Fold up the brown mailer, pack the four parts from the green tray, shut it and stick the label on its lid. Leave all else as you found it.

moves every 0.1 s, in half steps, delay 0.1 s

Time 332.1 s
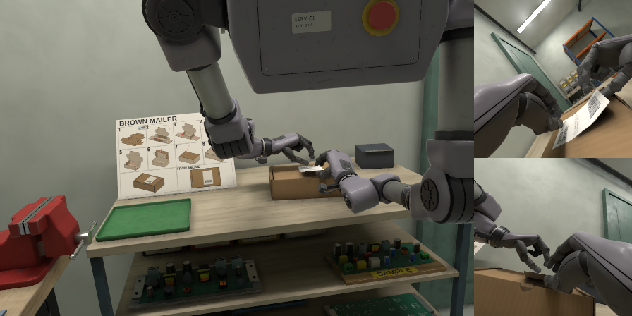C515 R557583514469539587521414546011t515531624i521557626m505558626r489540566l473537559e585560387 L553580536573567514433574494010t515469625i521444626m505444625r489460567l473462560e492542455

Ri499494500m500494500
Rm500495500
Rt501504499i500500499m500500499
Rt501509498i500499498m500499498r500500498l500500498
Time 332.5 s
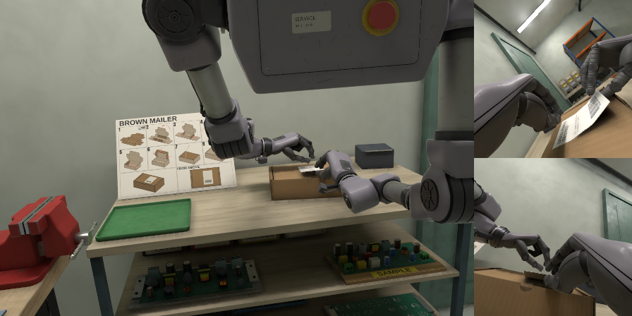C515 R557583514469539587521414546005t515531624i521551626m505551625r489540566l473537559e585560387 L553580536573567514433574494005t515463625i521444626m505444625r489460567l473462560e492542455

Rt501514496i500497497m500498497r500500497
Rt501512496m500496498r500500497l500500497
R500500500t500506498i500497499m500498499r500500497
Rt500504499r500500497l500500498
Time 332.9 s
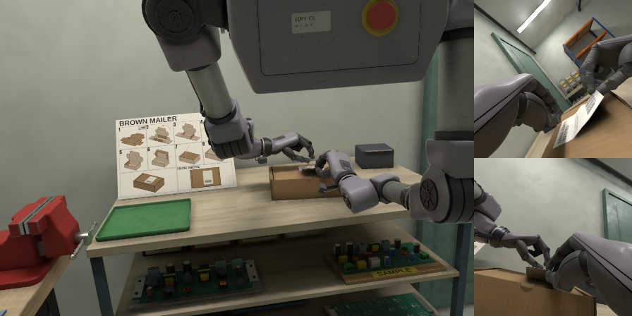C515 R557583514469539587521414546000t516539622i521551624m505550623r489540563l473537557e585560387 L553580536573567514433574494004t515463625i521444626m505444625r489460567l473462560e492542455

Rl500500498
R500502500t500505499i500496499m500498500r500500497l500500498
R500506502l500500498
R498510504t501506498i500495498m500497499r500501497l500501498 L502504500500502502500
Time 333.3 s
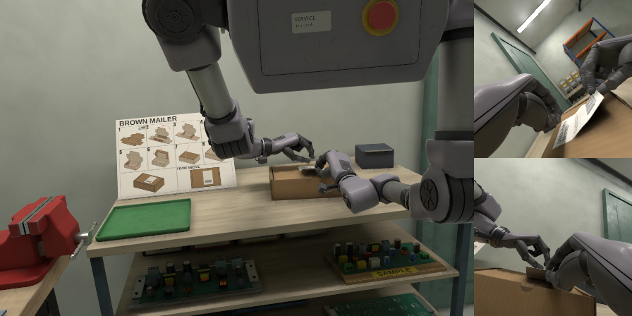C515 R557583514469539587521414546000t515539623i521550624m505550624r489540560l473537554e585560387 L553580536573567514433574494004t515463625i521444626m505444625r489460567l473462560e492542455

R498512504t501507498l500501498 L502512498500504510500
R498510504m500496499r500501498 L502518498502506514500
Ri500496499m500496498r500501498l500501499 L502520498502504512500
Rr500501499l500501499 L500522498
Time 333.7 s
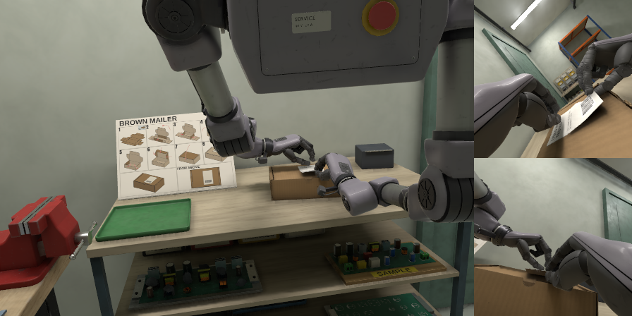C515 R557585515469539587521414546000t515538623i521549624m505551624r488541557l473538552e585560389 L554583536569572512428570497004t515463625i521444626m505444625r489460567l473462560e493541456

Rt501509497m500495497r500501499 L500522500500502504500
Rm500495498l500501499 L498520500
R500502500 L500520500500500500500t500504501
Rt501510497i500496498 L500522496t500508502
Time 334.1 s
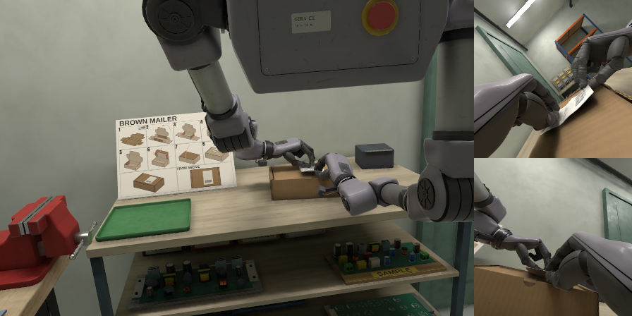C515 R556585515469539587521414546000t515538623i521549624m505550624r488543556l472540551e585560389 L553586536567573512427568498000t515455622i521444626m505444625r489460567l473462560e493539458

L502522496t499511504
Rt502511496i500495498m500494497 L504522496t499515505
L504520494t498518505
Lt498522506
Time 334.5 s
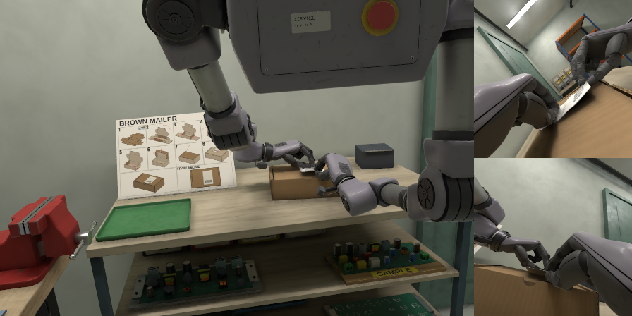C515 R556585515469539587521414546000t515539623i521549624m505551624r488543556l472540551e585560389 L553587537568572512427569498000t517450620i521441626m505443625r489460567l473462560e492538460

Lt498525507
Lt498527507
Lt497530507
Lt497532507
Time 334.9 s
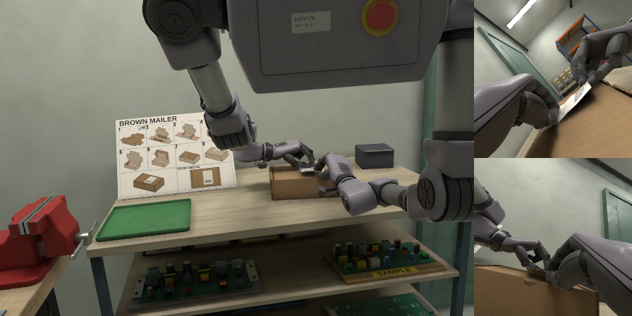C515 R556585515469539587521414546000t516539623i521549624m505550624r488543556l472540551e585560389 L553587537568572512427569498000t517451620i521441626m505443625r489460567l473462560e492538460

R500500500t501506498i500497499m500496498 Lt497534507
R500498500t500501500i500499500m500499500 Lt496536507
R500496500t500499500i500501500m500501500 Lt496538506
R500494502 Lt496540505
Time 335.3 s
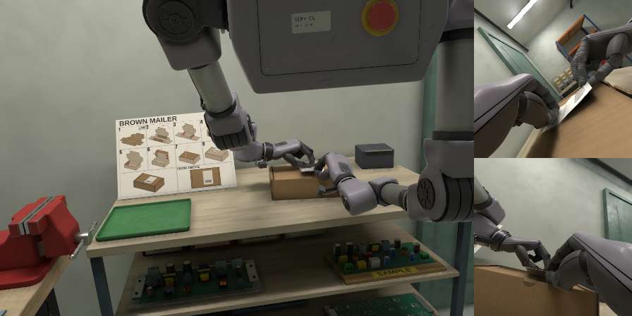C515 R556585515469539587521414546000t515538624i521549625m505550624r488543556l472540551e585560389 L553587537568572512428569498000t517452622i521442626m505443625r489460567l473462560e492538460

R500494502t500499500i500502500m500502500 Lt496542505
R500494502i500502500m500502500 Lt496542505
R498496500t500496500i500505500m500504500
Rt500492500i501509500m500508500r500499504l500499503 Lt495542505
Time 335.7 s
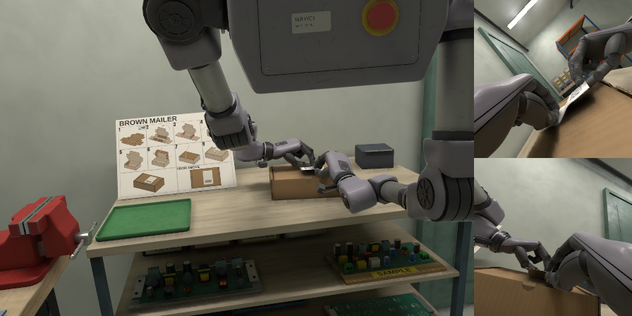C515 R556583516469539587521414546000t515537624i521551624m505552624r488543556l472540551e585560389 L554586537568572512428569498000t517454621i521443626m505443625r489460567l473462560e493538460

Rt500491501i501509501m500508501r500499505l500499504
R500500496t500491501r500499505l500499504
R500500494t501494501i500503501m500503501r500499506l500499505
R500500490r500499505l500499504
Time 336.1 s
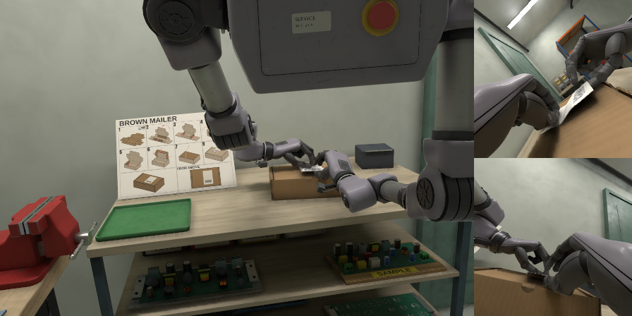C515 R556583516469539587521414546017t514529624i522561625m505561625r488541561l473539555e585560389 L554586537568572512428569498000t517455622i521443626m505443625r489460567l473462560e493538460

R500502488i500501500r500499504l500499504
R500502484 Lt494541504
R502502480
R502504478 Lt493541504
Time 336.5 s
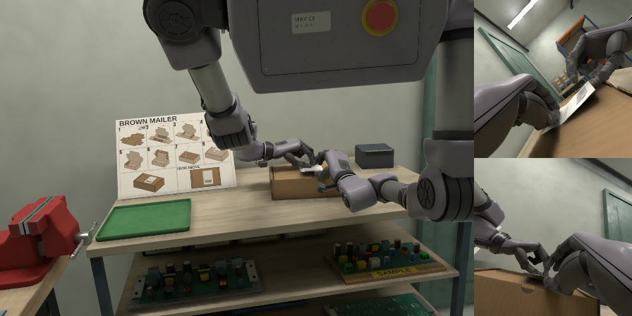C515 R556582515469539587521414546020t514527625i522562625m505562625r489540565l473538560e585560388 L554586537568572512428569498000t518455622i521443626m505443625r489460567l473462560e493538460

R500502494t502499500 L500502494500500500500
Rt502500500 Lt492540505
Rt501500500 Lt492537504
Rt500501500
